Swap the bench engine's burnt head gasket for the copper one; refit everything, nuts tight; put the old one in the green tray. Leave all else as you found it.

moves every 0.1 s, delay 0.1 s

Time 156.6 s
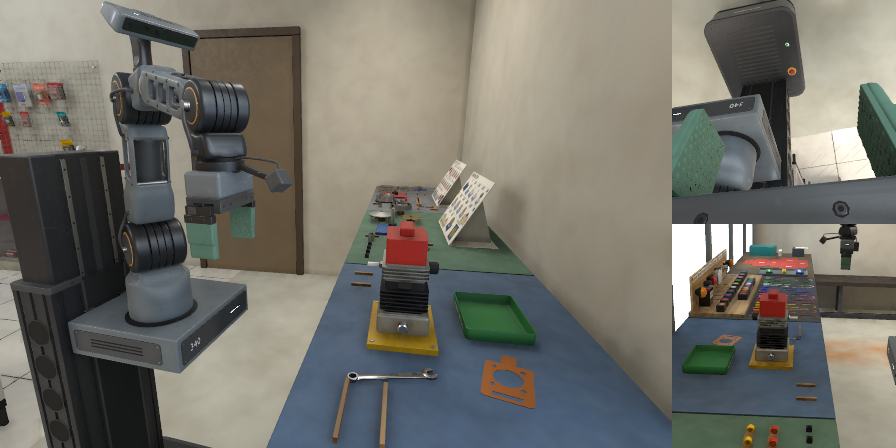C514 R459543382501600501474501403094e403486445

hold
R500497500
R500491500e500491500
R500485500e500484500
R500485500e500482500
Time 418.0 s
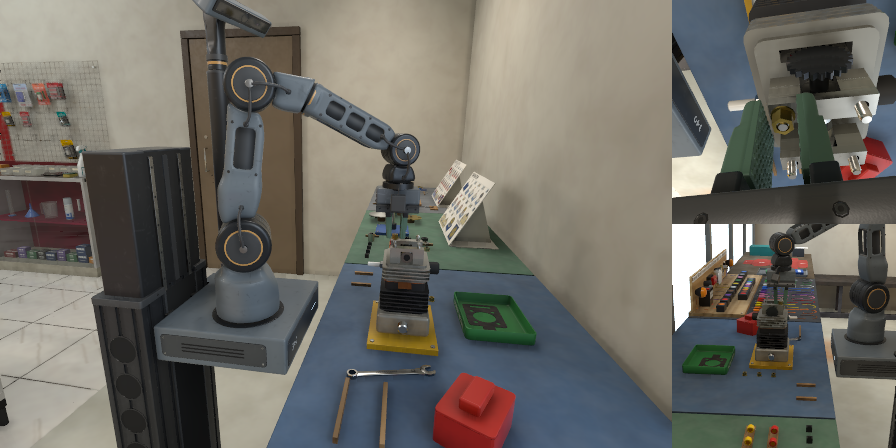C514 R535561457500600500600500510020e458479442

R500500500500441500500
R500500500500445500480
R500500500500465500500
R500500500500487500500
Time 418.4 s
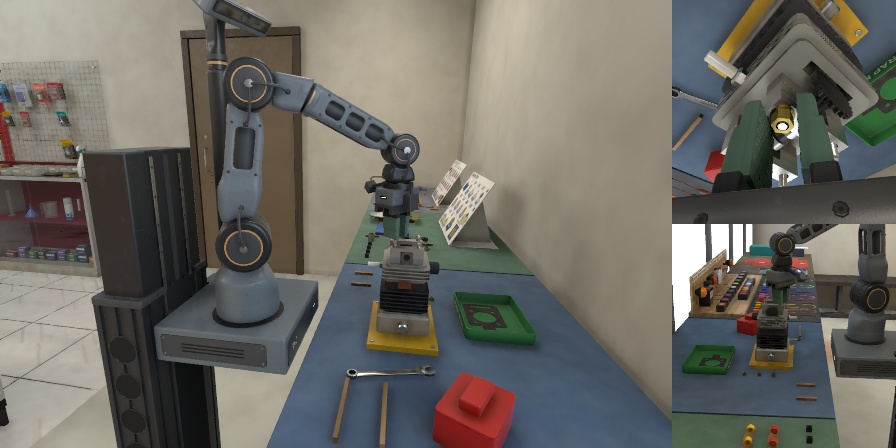C514 R535560457500600500559500581019e457479442

hold
R501500500500500500500
hold
R501500500500504500500
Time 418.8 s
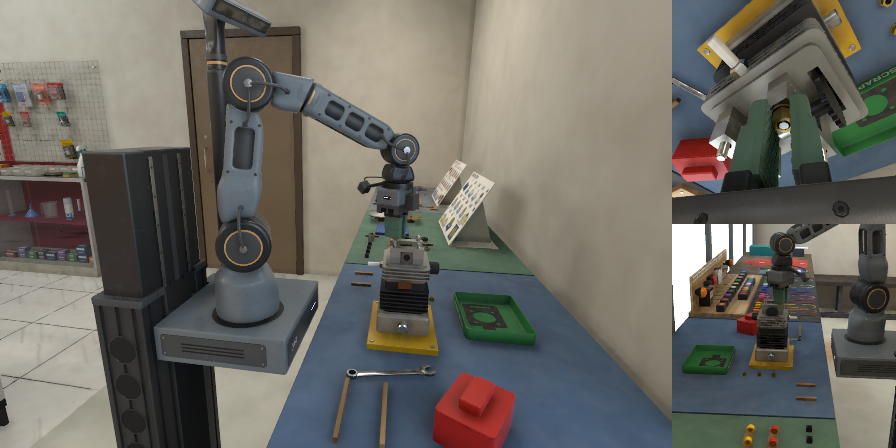C514 R535560457500600500557500582012e457479442

R501500500500525500500
R501500500500547500500
R501500500500558500500
R501500500500560499500
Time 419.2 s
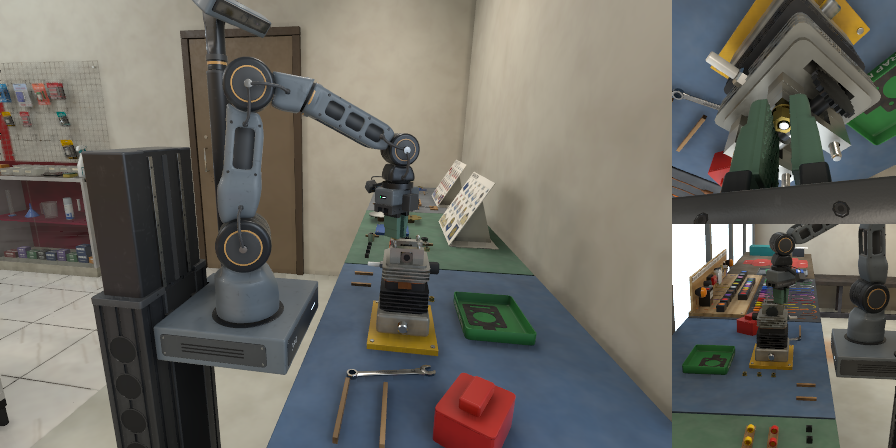C514 R535561457500600500592500539012e458479442

R501500500500560499500
R501500500500560499500
R501500500500560499500
R501500500500560499500
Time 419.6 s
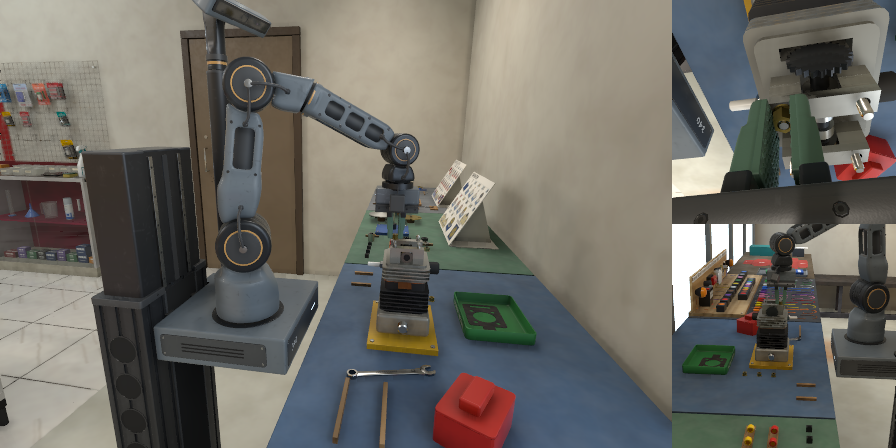C514 R535561457500600500589500455012e457479442

R501500500500560499500
R501500500500560499500
R501500500500560499500
R501500500500560499500
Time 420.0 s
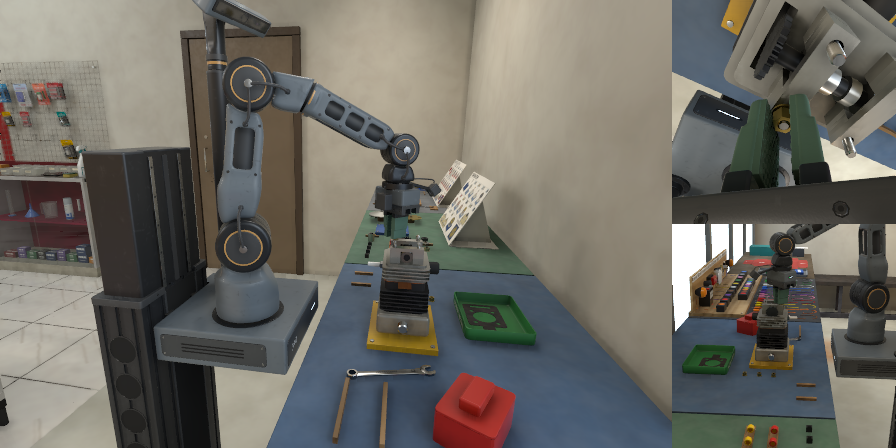C514 R535561457500600500533500406012e457479442

R501500500500560499500
R501500500500560499500
R501500500500560499500
R501500500500560499500
